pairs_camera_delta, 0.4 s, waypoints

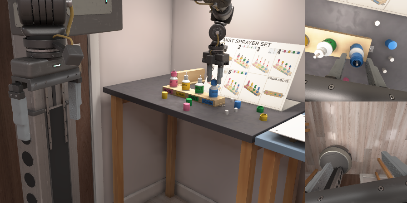R -183 37 609, -1 96 29, -52 24 -82, 110. L 270 -94 1479, -2 96 29, 66 23 -72, 43. Base. Camera 447, 1 -96 -29

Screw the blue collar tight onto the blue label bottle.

R: position x=+0 y=+0 z=+0 | L: position x=+0 y=-10 z=-3 rotation rx=+0.7 ry=-51.7 rz=-15.9 grip=-8 | base forward=+0 left=+0 turn_left=+0.0
